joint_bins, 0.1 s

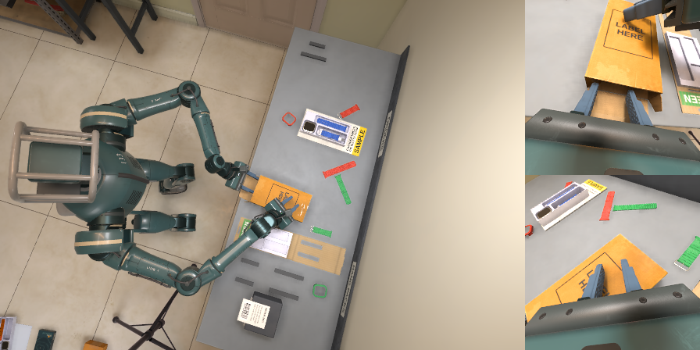R joints 85 30 -88 66 -96 36 3, 716 -112 56, 65 44 -62, 56 -83 0, 31. L joints 78 24 -88 101 -144 60 63, 564 -22 18, 69 -34 -64, -44 -90 1, 50. Torso joints 303. Base. Camera 585 -208 1243, 1 18 -98, 100 -7 0

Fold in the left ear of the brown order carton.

128 128 128 128 128 128 128 71 127 129 128 132 127 130 130 115 128 128 128 128
